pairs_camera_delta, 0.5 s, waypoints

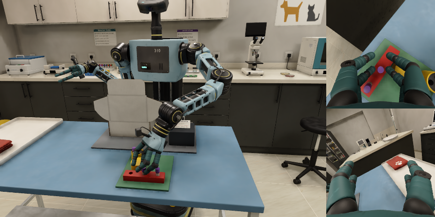R -566 -197 1241, -39 38 -84, -83 25 49, 112, tips 19 -66 131, 19 66 131, -19 66 131, -19 -66 131. L -81 208 765, -49 87 2, -47 -29 83, 23, tips 19 19 131, 19 -20 131, -19 -20 131, -19 19 131. Base. Camera 514, -2 -94 -33

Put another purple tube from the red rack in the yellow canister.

R: position x=+0 y=+0 z=+0 | L: position x=+0 y=+0 z=+0 grip=-18 thumb thumb_x=+0 thumb_y=-9 thumb_z=+0 index index_x=+0 index_y=+10 index_z=+0 middle middle_x=+0 middle_y=+9 middle_z=+0 ring ring_x=+0 ring_y=-9 ring_z=+0 | base forward=+0 left=+0 turn_left=+0.0
